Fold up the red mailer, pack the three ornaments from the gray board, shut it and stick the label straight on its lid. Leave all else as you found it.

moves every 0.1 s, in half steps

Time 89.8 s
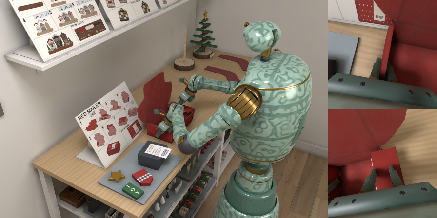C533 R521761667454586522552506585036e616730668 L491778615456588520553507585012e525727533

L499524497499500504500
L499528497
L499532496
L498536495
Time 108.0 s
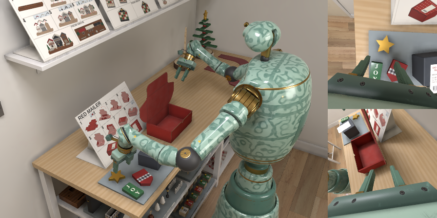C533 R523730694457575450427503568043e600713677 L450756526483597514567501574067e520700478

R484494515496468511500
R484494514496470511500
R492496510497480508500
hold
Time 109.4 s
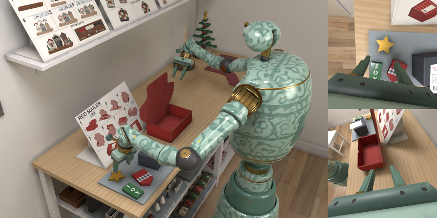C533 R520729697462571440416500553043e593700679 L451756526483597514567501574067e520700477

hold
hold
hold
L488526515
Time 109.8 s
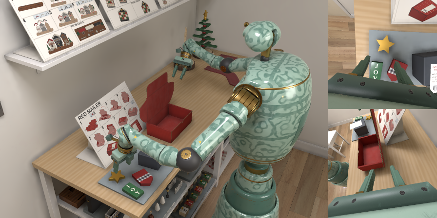C533 R520729697462571440415500553043e592700679 L451756526483597514567501574067e520701478

L477550528499498497500
L474560531
L478556526
L488552517500498500500
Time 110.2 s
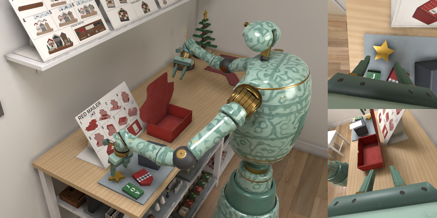C533 R520729697462571440416500553043e592700679 L446767532484598514567500574067e517708489

R503498499 L495548509
L499546504
L500542500
L501528498
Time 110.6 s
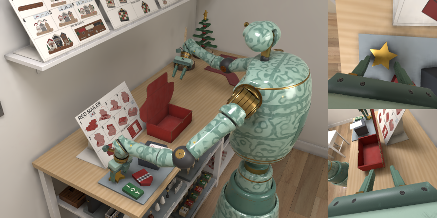C533 R520729697462571440415500553043e593700679 L445777533484598514566500575067e517712494

L501512498
hold
hold
L500498500500500500470
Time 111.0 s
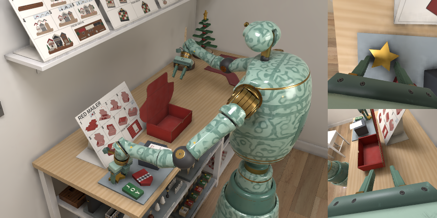C533 R520729697462571440415500553043e593700679 L445779533484598514566500575067e518713494

hold
hold
hold
hold
L502496501
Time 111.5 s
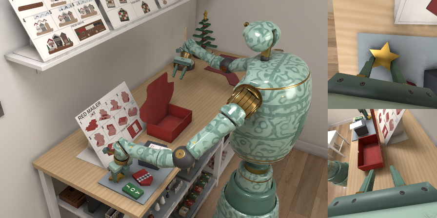C533 R520729697462571440415500553043e593700679 L445779533484598514566500575045e518713494

L502486501
L501454498
L500418500
L500402500
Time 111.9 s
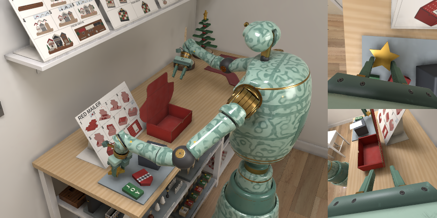C533 R520729697462571440415500553043e593700679 L445767533483598514566501575045e517710491

L503404503
L515422518
L527442537501498498500
L541468562501496498500
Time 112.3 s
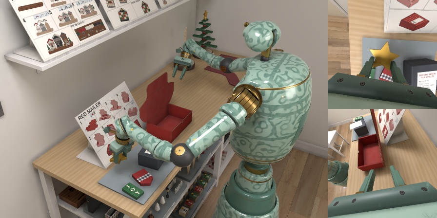C533 R520729697462571440415500553043e593700679 L449752538483598514565500576045e515704487

L554486581
L559496590500496500500
L559498590500496500500
L561498590501496498500
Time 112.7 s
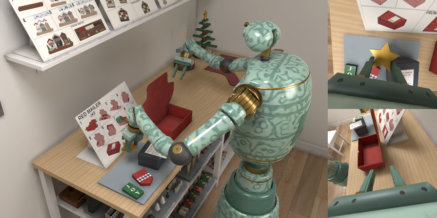C533 R520729697462571440415500553043e593700679 L461751557483598513563501578045e514706492

L561498590501496498500
L561500590500496500500
L559500590500496500500
L559498590500496500500e495522566
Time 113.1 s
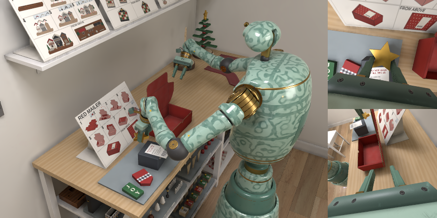C533 R520729697462571440415500553043e593700679 L474752577483598512560501580045e512710503

L558498591501496498500e497522571
L556500593500496500500
L554502592500496500500
L549504594502496501500
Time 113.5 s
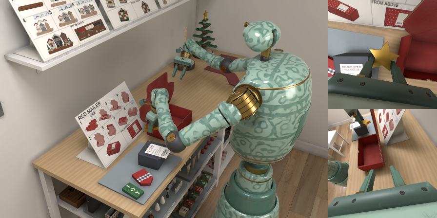C533 R520729697462571440415500553043e593700679 L486752597483598511557501582045e512714520

L546506595502496501500
L544508597502496501500
L539510597502496501500
L537512597500496500500
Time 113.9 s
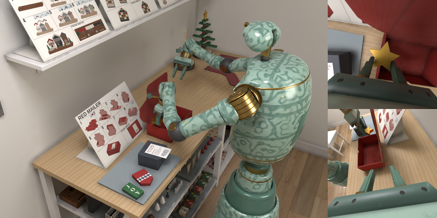C533 R520729697462571440415500553043e593700679 L494755618482598511555500584045e515714539

L534508587500496500500
L523504555502498501500
L511502523
L502502505
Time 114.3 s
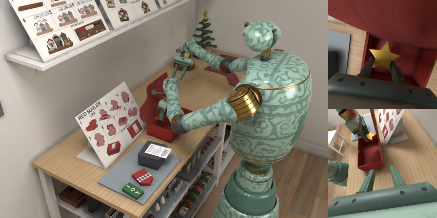C533 R520729697462571440415500553043e593700679 L499756628482598511553500585045e518713551

L500500500
hold
hold
L501538498
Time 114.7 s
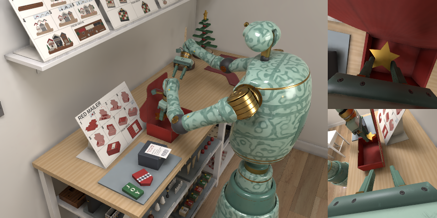C533 R520729697462571440415500553043e593700679 L498756628482598511554500584045e518713551

L501574498
L500586500
L500580500
L503568499
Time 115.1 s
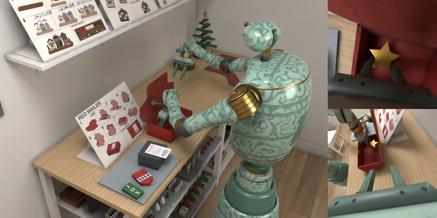C533 R520729697462571440415500553043e593700679 L498774628483598511553500584045e522718552

L503552499
L500530500
L501514498500500500510
L501502498500500500509
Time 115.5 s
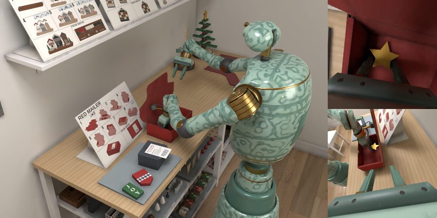C533 R520729697462571440415500553043e593700679 L499780628483598511554500584055e525720552

hold
hold
L502494501
L503466499
L505436498
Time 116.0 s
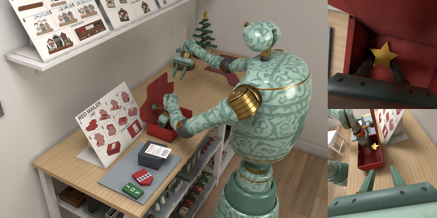C533 R520729697462571440415500553043e593700679 L499777628482598511553500584054e524720551

L510412491
L512402483500500500506
L505412470
L490432452498504499513
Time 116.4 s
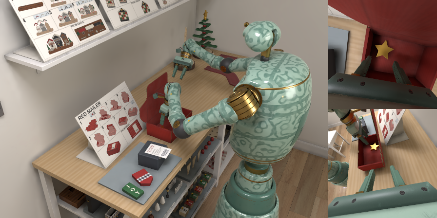C533 R520729697462570440415500553043e593700679 L501759624482598512554500584060e520717547

L471458428498508499500
L456478410498508499510
L453492400498510499500
L454496398498510499506
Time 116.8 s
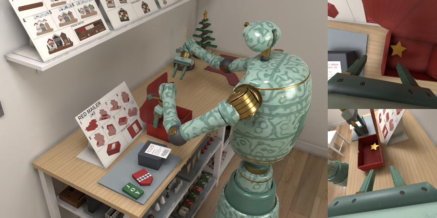C533 R520729697462570440415500553043e593700679 L493753607483598512559500581084e514716531

L459496396500510500500
L466498394500510500500
L471502392498512499500
L476504391499512497500
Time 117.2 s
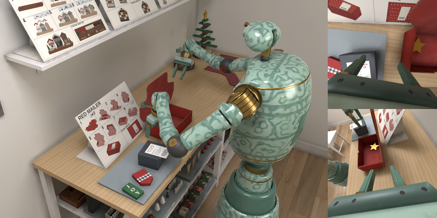C533 R520729697462570440415500553043e593700679 L486752588483598514564500577090e513714509

L481504389500512500500e522486399
L483506389500512500503
L483506389500512500500
L483506389500510500500
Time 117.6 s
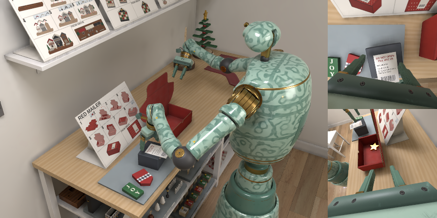C533 R520729697462570440415500553043e593700679 L480753561485598516572500569093e518709487

L485506390498510499500
L485506390498512499500
L486506393500512500500
L486506403500510500500
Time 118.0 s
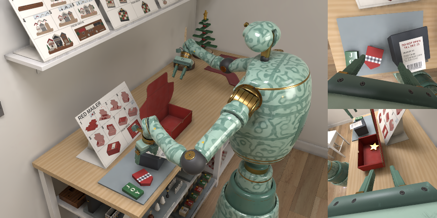C533 R520729697462570440415500553043e593700679 L477755538487598516578500563093e525697469

L491502437500506500500
L496500471
hold
hold
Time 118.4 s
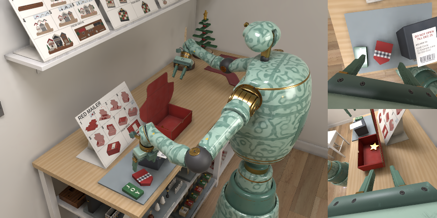C533 R520729697462571440415500553043e593700680 L476755529487598517580500560093e527690464

hold
L498528506e502534513
L493556512
L493566514
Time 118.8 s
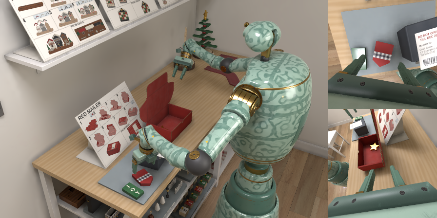C533 R520729697462571440415500553043e593700679 L475761530488598517580500561093e528696467

L494560511
L500552506
L501546503
L502542501
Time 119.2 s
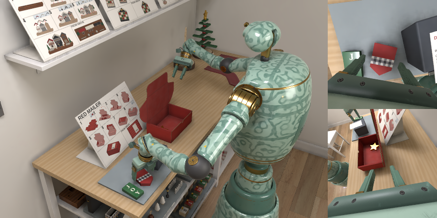C533 R520729697462571440415500553043e593700679 L474773532488598517580500560093e529704471

L500540500
L502526501
L502510501
L500502500
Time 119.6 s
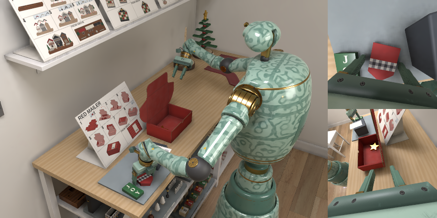C533 R520729697462571440415500553043e593700679 L474779532487598517580500561093e530708472

hold
hold
L501498498500502500470
hold
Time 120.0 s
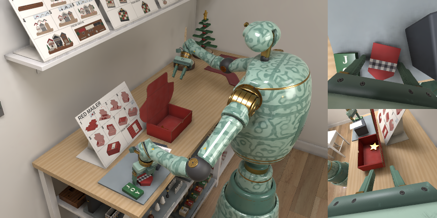C533 R520729697462571440415500553043e593700679 L474779532488598517580500560075e530708472

hold
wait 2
L502496501500500500493
L502488501
L500452500
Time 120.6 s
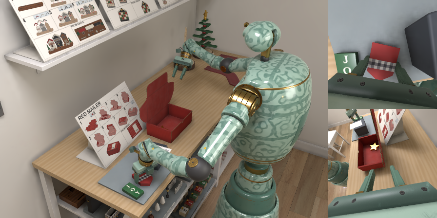C533 R520729697462571440415500553043e593700679 L474778532488598517580500560069e529707472

L500416500
L500400500
L502402507500498500500
L505420527500496500500
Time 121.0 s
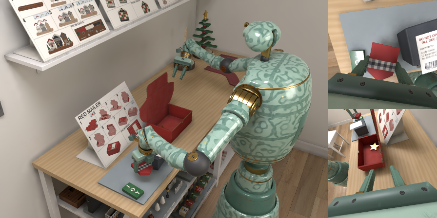C533 R520729697462571440415500553043e593700679 L474759533487598517580500560069e527696468

L509444550500494500500
L516470580501492498500
L520488599501490498500
L520496609500488500500e467558584
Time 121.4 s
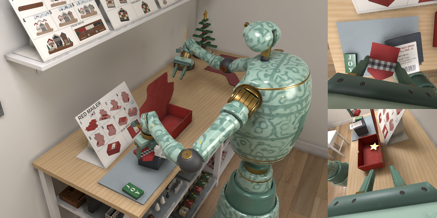C533 R520729697462571440415500553043e593700679 L477752548487598516576500565069e521702477

L522496610500488500500e469552591
L522496610500488500500
L522498608500488500500
L522498608501488503500
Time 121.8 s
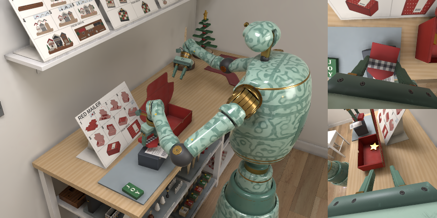C533 R520729697462571440415500553043e593700679 L481752571485598514569500572069e515711497

L522498608501488503500
L525500607500490500500
L530500605500490500500e497516603
L534502606502492501500
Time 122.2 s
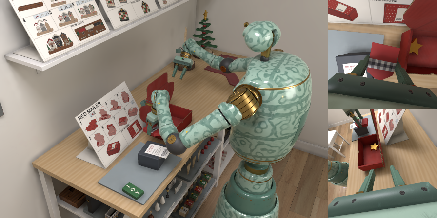C533 R520729697462571440416500553043e593700679 L487752594484598512563501578069e512714519

L535504604502492501500
L538504601502494501500
L542504602502494501500
L542506602502494501500
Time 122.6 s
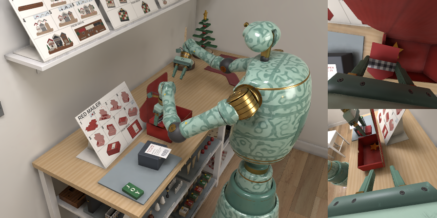C533 R520729697462571440415500553043e593700679 L495753617483598512559500581069e515715541

L542506602502494501500
L542506600502496501500
L540506600502496501500
L539506597502496501500
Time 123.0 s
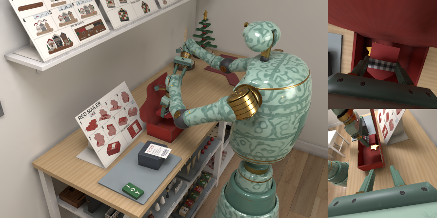C533 R520729697462571440416500553043e593700679 L503755639483598511555501583069e523711562

L536504588502496501500
L524502558
L510500525502498501500
L502500505
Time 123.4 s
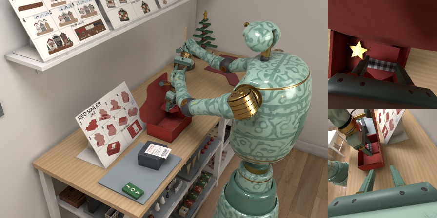C533 R520729697462571440416500553043e593700679 L509756652482598511553501585069e530705575

hold
hold
hold
L500538500
